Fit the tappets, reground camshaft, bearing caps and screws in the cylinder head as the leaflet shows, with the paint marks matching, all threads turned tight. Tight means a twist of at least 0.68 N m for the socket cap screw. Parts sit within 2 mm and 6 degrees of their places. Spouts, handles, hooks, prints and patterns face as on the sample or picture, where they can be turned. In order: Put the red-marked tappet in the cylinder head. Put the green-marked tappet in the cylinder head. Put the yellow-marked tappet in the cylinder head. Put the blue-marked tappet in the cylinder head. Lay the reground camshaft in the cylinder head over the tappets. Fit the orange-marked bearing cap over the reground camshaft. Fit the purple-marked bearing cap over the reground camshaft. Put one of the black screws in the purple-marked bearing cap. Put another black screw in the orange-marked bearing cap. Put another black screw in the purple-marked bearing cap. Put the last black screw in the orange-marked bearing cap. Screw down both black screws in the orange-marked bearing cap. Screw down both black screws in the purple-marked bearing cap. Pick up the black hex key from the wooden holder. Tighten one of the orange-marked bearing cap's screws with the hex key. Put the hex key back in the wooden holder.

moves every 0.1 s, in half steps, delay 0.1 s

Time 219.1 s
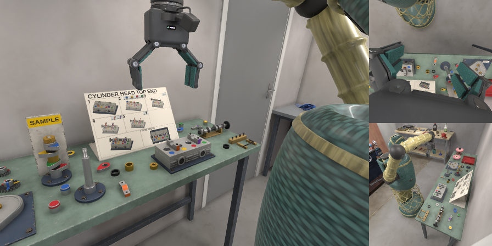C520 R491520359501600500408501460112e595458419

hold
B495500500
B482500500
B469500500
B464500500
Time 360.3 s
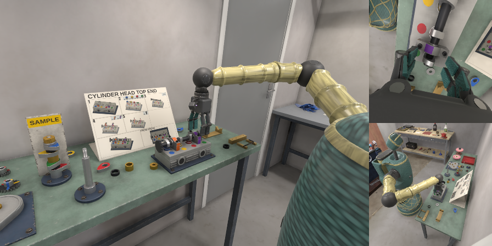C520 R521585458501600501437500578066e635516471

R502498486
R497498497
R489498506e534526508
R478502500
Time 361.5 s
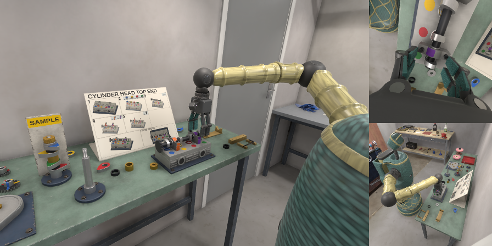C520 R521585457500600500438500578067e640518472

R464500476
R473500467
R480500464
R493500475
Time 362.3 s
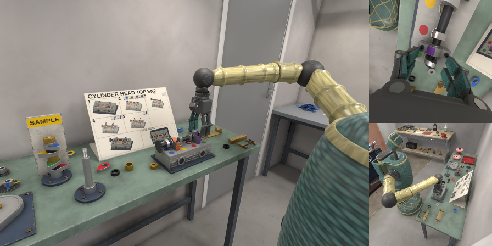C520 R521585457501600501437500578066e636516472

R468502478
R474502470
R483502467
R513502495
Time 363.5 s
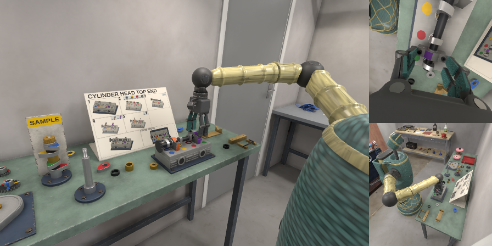C520 R519585455499600499438501579067e637518472

R525498513500500500500
R521500517
R508498512
R498492504
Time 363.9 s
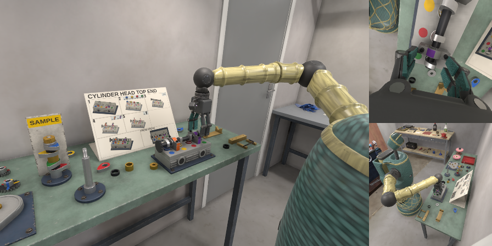C520 R521585457499600500438500579067e640518472

R498484499
R501480498
R500482500
R498490499
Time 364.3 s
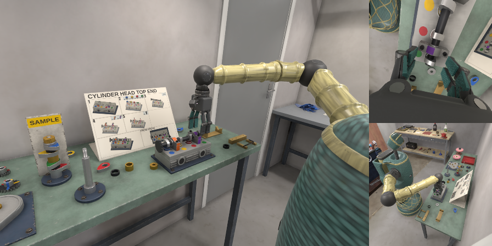C520 R521581457500600500438500579067e640516471

R498496499
R498498499
hold
hold
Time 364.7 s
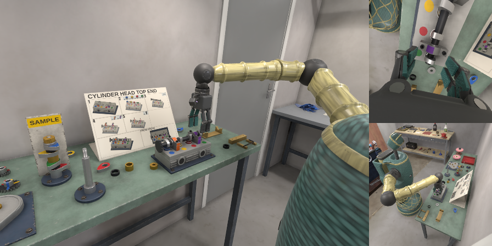C520 R521580457500600500438500579067e640516471

hold
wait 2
R521498507500518500460
R541496515500538500460
R558500522501556498460
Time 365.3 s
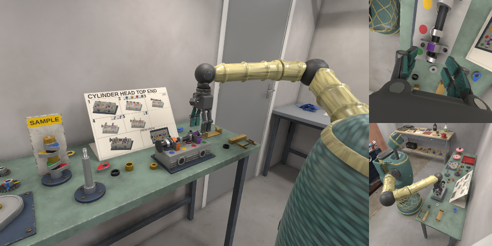C520 R525580459500600500450500587049e645516471

R565508525501568498471e563510494
R563514526501574498500
R561514525499578497500
R558512522499578497500
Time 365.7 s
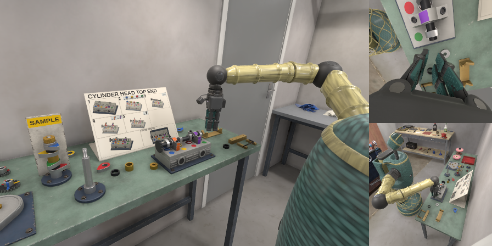C520 R539583464501600500503500600020e658518469

R554512520499576497500
R552512520499576497500
R551514519499578497500
R549512518499578497500e548518490
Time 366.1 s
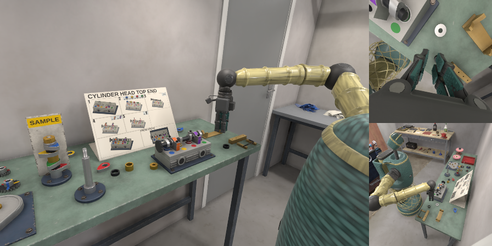C520 R551586469502600498559500581020e670519466

R549512518498578499500
R550512521498578499500
R551512519499576497500
R551512519499576497500
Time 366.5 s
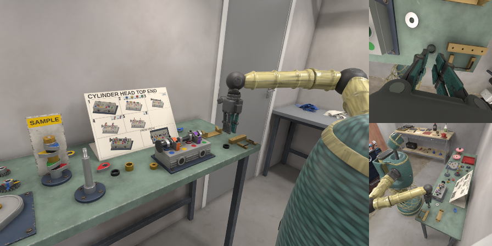C520 R562589473501600496594500534020e681524463

R552512520498576499500
R554514520498578499500
R556514521498578499500e555538482
R557514524498576499500
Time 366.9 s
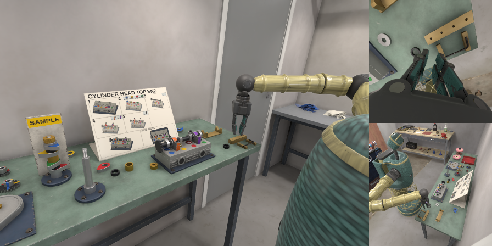C520 R573591477499600495598500483020e690528460

R562516524498576499500
R560518523500570500500
R556520521500560500500
R542522518500542500500
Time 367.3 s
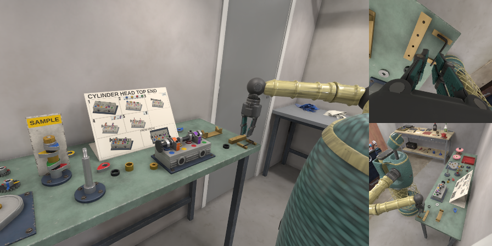C520 R586595482496600496575500433020e703538454

R528522510500526500500
R513514505500512500500
hold
R499500497501500498500
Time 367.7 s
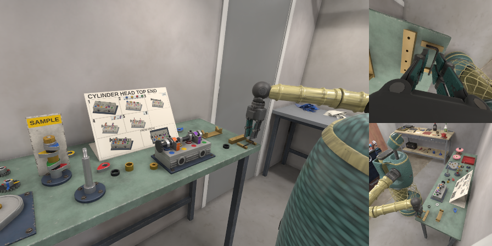C520 R592599485494600496562500421020e709544451

R499500497
hold
hold
hold
R498502490
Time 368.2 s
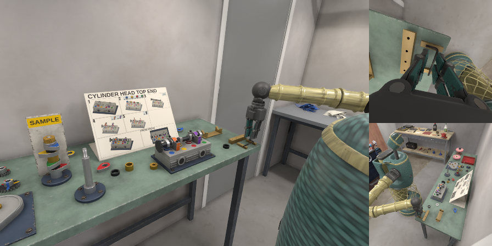C520 R592599485495600496562500421020e709544451

R499508482
R500518480
R498524484
R498528490
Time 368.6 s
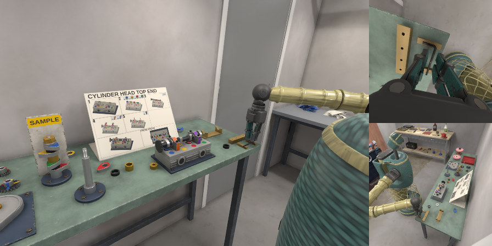C520 R591602481495600496562500421020e710545451

R500528496
R501522498
R499516497
hold
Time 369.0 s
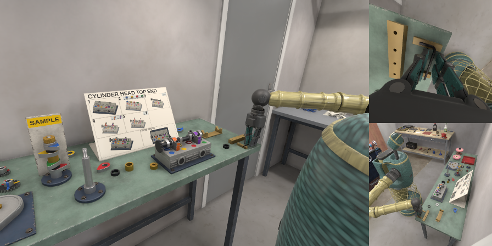C520 R591608480495600496562500422020e710547451

hold
R500498500
hold
hold
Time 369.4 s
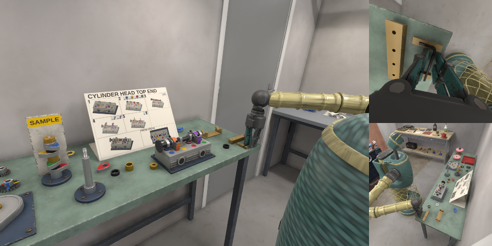C520 R591609480495600496562500422020e710547451

hold
R499500497500500500480
hold
hold
hold
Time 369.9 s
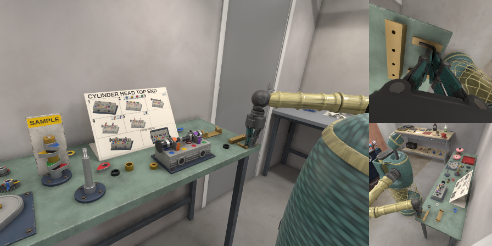C520 R591609480495600496562500422004e710547451

hold
hold
R500490500
R500482500497500497500
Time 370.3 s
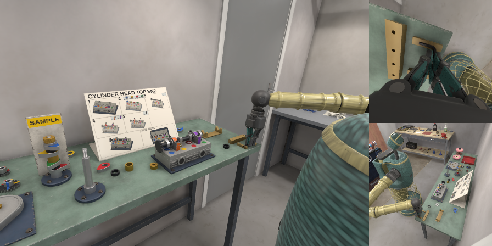C520 R591608480495600496562500422004e710547451

R497478503482500486500
R492476508464500472500
R483482515453500461500e390424556
R479488519449500457500e366432561
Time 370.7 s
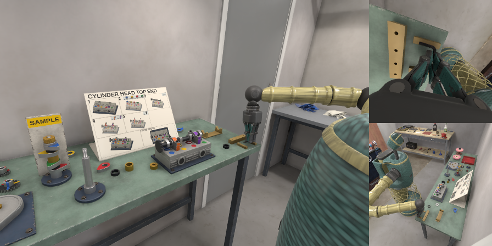C520 R590603482513596473559471425004e696535459

R479498524450500460500e366454557
R479506524456500464500
R484510517474500478500
R487508510
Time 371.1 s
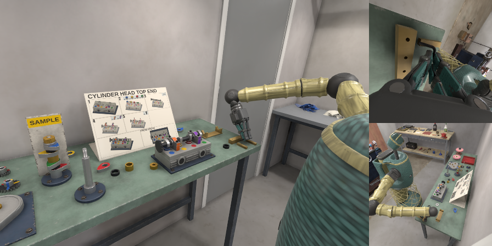C520 R586604488535576446547436440004e671528468

R493498506512500507500
R495490507525498517500
R496486505530498521500
R492486508532498522500
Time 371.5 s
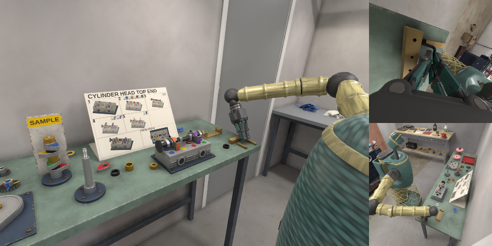C520 R585603489527586457553449432004e677528466

R490488509532498522500
R492488510532498522500
R491488511532498522500
R489490511534498523500
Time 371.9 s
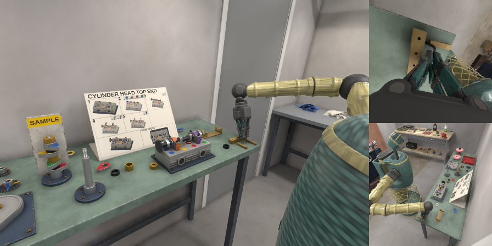C520 R584602490516596475558471424004e685529463

R489492511534498523500
R490494509532498522500
R493496506521498513500
R497496503508500506500
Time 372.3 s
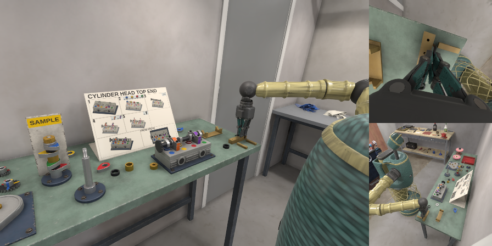C520 R582600492501600499561499421003e696533458

R498488499
R502476496
R502458494e506500496
R500446496
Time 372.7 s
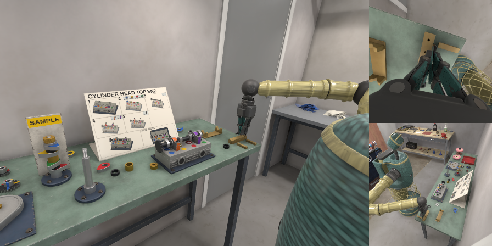C520 R583597492500600500561500421003e698533457

R499462497
R498484499
R500498500
hold
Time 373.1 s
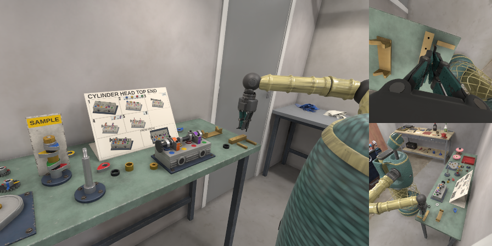C520 R583590492500600500561500421003e698532456

hold
hold
R477492482500484500500
R456486466500464500500
R436478452501442498500
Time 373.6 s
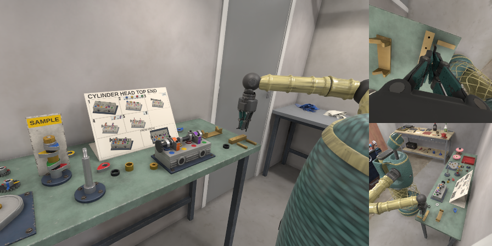C520 R580589489499600500568500427003e694529458

R422474442501424498500
R419474440500412500500
R424476442499408502500e438470520
R428476444499406502500e440478518
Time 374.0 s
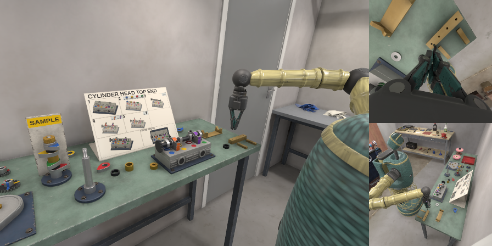C520 R565585479501600500595499469003e684521461

R429476447500404500500e437476517
R427476446500406500500e433476515
R425476445499406502500e431478515
R426478443499406502500e427478513
